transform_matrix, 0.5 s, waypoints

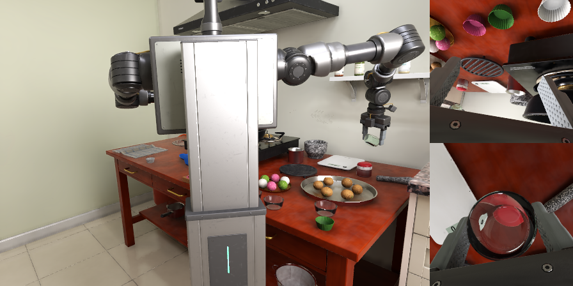R 325 -744 171, 19 -12 -97, -92 -36 -14, 69. L 477 -55 179, -1 -64 -77, 100 -2 1, 92. Base. Camera -813 74 451, 97 -8 -21, -9 -100 -4
right matrix: 0.330 -0.924 0.194 0.325 -0.926 -0.357 -0.122 -0.744 0.182 -0.140 -0.973 0.171; gripper: 0.069
left matrix: 0.016 1.000 -0.007 0.477 0.766 -0.017 -0.642 -0.055 -0.642 0.005 -0.766 0.179; gripper: 0.092
base: 0.000 0.000 0.000

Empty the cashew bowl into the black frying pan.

right matrix: 0.392 -0.863 0.319 0.321 -0.750 -0.501 -0.433 -0.857 0.533 -0.070 -0.843 0.111; gripper: 0.065
left matrix: 0.016 1.000 -0.007 0.477 0.766 -0.017 -0.643 -0.054 -0.643 0.005 -0.766 0.179
